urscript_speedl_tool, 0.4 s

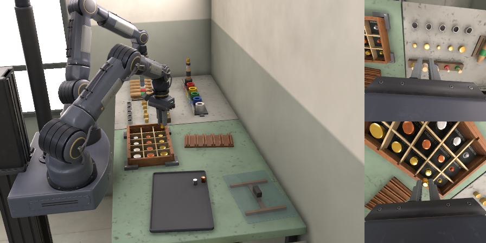R -107 747 1572, 0 100 -1, -79 0 61, 15. L -210 655 1820, 0 100 0, -13 0 99, 14. Base. Camera 840, -1 43 90, 100 3 0

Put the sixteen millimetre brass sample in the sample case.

speedl(in_tool([-0.067, 0.100, 0.036, 0.00, 0.00, 0.00]), a=5) # right
rq_move(255) # right
speedl(in_tool([0.000, 0.000, 0.000, 0.00, 0.00, 0.00]), a=5) # left
rq_move(222) # left
set_base([0.000, 0.000, 0.000])
